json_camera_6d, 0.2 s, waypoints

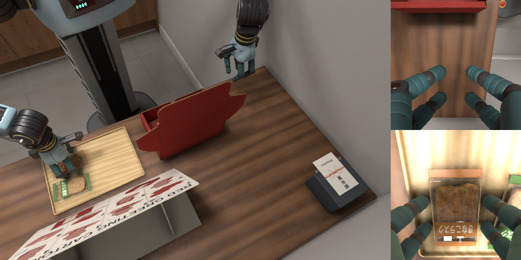R -405 102 799, -3 50 87, 46 78 -43, 61, tips 18 -39 130, 19 39 131, -19 39 131, -19 -39 131. L 135 -189 825, -3 50 87, -46 -78 43, 22, tips 19 19 131, 19 -19 131, -19 -19 131, -19 19 131. Base. Camera 774, 3 -50 -87
{"right": {"position": [-0.405, 0.102, 0.799], "rotation": [0.889, -0.386, 0.248, 0.458, 0.778, -0.431], "gripper": 0.061, "thumb": [0.018, -0.039, 0.130], "index": [0.019, 0.039, 0.131], "middle": [-0.019, 0.039, 0.131], "ring": [-0.019, -0.039, 0.131]}, "left": {"position": [0.135, -0.189, 0.825], "rotation": [-0.889, 0.384, -0.249, -0.456, -0.778, 0.432], "gripper": 0.022, "thumb": [0.019, 0.019, 0.131], "index": [0.019, -0.019, 0.131], "middle": [-0.019, -0.019, 0.131], "ring": [-0.019, 0.019, 0.131]}, "base": [0.000, 0.000, 0.000]}

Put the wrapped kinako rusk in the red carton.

{"right": {"position": [-0.405, 0.103, 0.799], "rotation": [0.889, -0.385, 0.248, 0.458, 0.778, -0.431], "gripper": 0.051, "thumb": [0.018, -0.034, 0.131], "index": [0.019, 0.034, 0.131], "middle": [-0.019, 0.033, 0.131], "ring": [-0.019, -0.033, 0.131]}, "left": {"position": [0.135, -0.189, 0.825], "rotation": [-0.889, 0.383, -0.249, -0.456, -0.778, 0.432], "gripper": 0.022, "thumb": [0.019, 0.020, 0.131], "index": [0.019, -0.019, 0.131], "middle": [-0.019, -0.019, 0.131], "ring": [-0.019, 0.020, 0.131]}, "base": [0.000, 0.000, 0.000]}
